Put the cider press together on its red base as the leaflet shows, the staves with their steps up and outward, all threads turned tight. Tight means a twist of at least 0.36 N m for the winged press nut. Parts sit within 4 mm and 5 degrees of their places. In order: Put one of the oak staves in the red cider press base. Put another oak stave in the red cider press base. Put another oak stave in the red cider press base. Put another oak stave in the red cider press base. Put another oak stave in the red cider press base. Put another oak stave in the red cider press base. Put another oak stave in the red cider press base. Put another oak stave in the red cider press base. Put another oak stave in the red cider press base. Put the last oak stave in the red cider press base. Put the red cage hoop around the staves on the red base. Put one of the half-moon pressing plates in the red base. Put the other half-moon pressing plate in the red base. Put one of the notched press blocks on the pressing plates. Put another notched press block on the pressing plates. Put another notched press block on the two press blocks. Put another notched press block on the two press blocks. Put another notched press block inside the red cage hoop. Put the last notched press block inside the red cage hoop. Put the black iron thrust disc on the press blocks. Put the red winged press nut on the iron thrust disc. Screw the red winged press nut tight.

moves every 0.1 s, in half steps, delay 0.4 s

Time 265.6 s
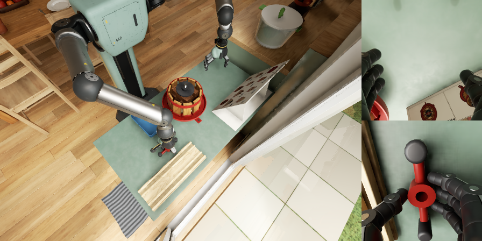C563 R486725321500600500429500571036t500472646i523515647m500526647r477518647e422617340 L559696446500600500600500507109t500564645i523438646m500438647r477438647e546597514

Ri500500499r500497500
Rt500511497i500492497m500495499r500495498
Rt500521492i500487495m500489497r500491495
Rt500528488i500484493m500485495r500486493
Rm500486496
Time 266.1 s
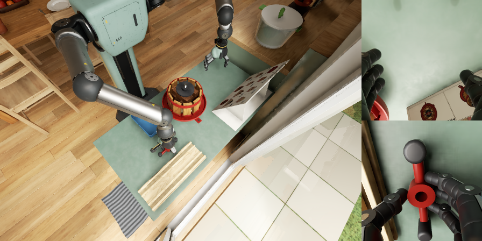C563 R486725321500600500429500571036t500472646i523513647m500526647r477513647e422617340 L559696446500600500600500507109t500564645i523438646m500438647r477438647e546597514

Rt500526489i500485494
R497494502
R498476504500498500500
R497452509500492500500
R495426532500476500500
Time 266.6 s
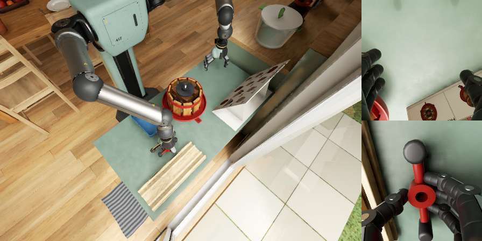C563 R486725321500600500429500571032t500475645i523511646m500524646r477513646e422617340 L559696446500600500600500507109t500564645i523438646m500438647r477438647e546597514

R493410555500462500500
R492404569500452500500
R491406575500448500500
R491406578500446500500
